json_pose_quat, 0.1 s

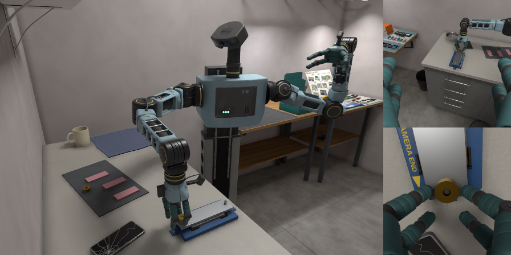R 575 -337 922, 0 0 -100, 98 21 0, 31, tips 19 -23 131, 19 24 131, -19 23 131, -19 -23 131. L 290 300 1330, 55 -78 -30, -81 -58 4, 112, tips 19 66 131, 19 -66 131, -19 -66 131, -19 66 131. Base. Camera 1184 -394 1440, -92 16 -35, 17 98 -1
{"right": {"position": [0.575, -0.337, 0.922], "rotation": [0.001, -0.626, -0.779, 0.001], "gripper": 0.031, "thumb": [0.019, -0.023, 0.131], "index": [0.019, 0.024, 0.131], "middle": [-0.019, 0.023, 0.131], "ring": [-0.019, -0.023, 0.131]}, "left": {"position": [0.290, 0.300, 1.330], "rotation": [0.285, 0.721, -0.358, 0.521], "gripper": 0.112, "thumb": [0.019, 0.066, 0.131], "index": [0.019, -0.066, 0.131], "middle": [-0.019, -0.066, 0.131], "ring": [-0.019, 0.066, 0.131]}, "base": [0.000, 0.000, 0.000]}

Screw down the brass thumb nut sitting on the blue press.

{"right": {"position": [0.576, -0.337, 0.922], "rotation": [0.001, -0.630, -0.777, 0.002], "gripper": 0.022, "thumb": [0.019, -0.019, 0.131], "index": [0.019, 0.019, 0.131], "middle": [-0.019, 0.018, 0.131], "ring": [-0.019, -0.018, 0.131]}, "left": {"rotation": [0.285, 0.720, -0.358, 0.521]}}
